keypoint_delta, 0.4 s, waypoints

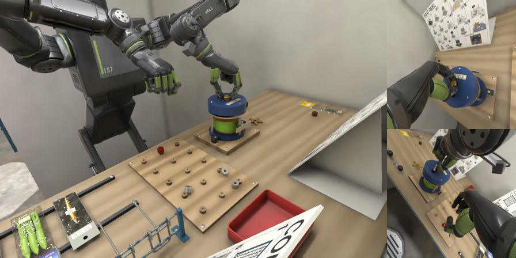R -104 235 623, 0 100 1, 92 0 -40, 13, tips 18 27 106, 18 67 108, 6 43 74, -10 40 66, -22 39 60. L 84 257 656, 5 100 6, -99 4 10, 12, tips 16 -36 123, 24 -63 125, 6 -61 125, -10 -43 56, -22 -42 51. Base. Camera 408, -3 49 87, 100 7 0

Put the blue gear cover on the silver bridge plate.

R500500500496500502504500499t500499500i500501500m500500500r500500500l500500499 L500505500511500499488501501t501478491i498514495m499511495r500501500l500500500 B500500500
